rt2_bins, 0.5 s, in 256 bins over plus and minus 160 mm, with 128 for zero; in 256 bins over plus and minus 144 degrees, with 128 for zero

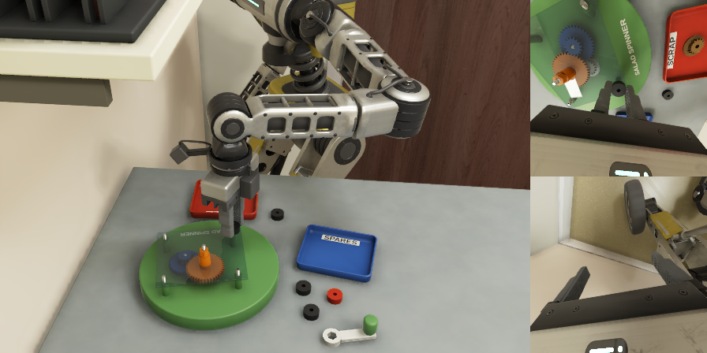R 42 -271 459, 0 0 -100, 0 100 0, 110. L 377 464 917, 0 -1 -100, -80 -61 0, 24. Base. Camera 660 1136 1532, -37 -73 -58, -89 45 0

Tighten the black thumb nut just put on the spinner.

0 128 128 128 128 128 128 0 128 128 127 128 128 73 255 128 128 128
